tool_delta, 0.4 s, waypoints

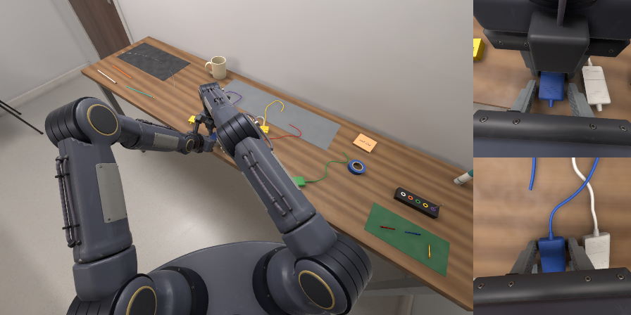R -88 696 604, 2 100 -2, 87 -3 -50, 50. L -107 692 570, 35 70 62, 87 0 -50, 50. Camera 710, 0 82 57, 100 0 0

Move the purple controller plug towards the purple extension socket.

R512496466503506491500 L516500468500500500500
